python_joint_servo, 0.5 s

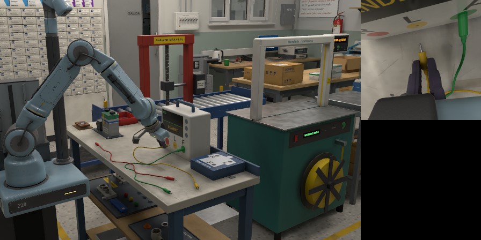R joints -72 32 -4 110 36 20 -63, 227 532 60, -1 44 -90, 100 1 0, 10. Torso joints 507. Base. Camera 1550 -263 587, -80 54 -26, 56 83 0
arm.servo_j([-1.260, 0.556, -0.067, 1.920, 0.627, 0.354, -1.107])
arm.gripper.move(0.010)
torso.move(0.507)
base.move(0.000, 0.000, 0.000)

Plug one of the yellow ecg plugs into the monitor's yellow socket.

arm.servo_j([-1.254, 0.571, -0.056, 1.914, 0.636, 0.340, -1.109])
arm.gripper.move(0.000)
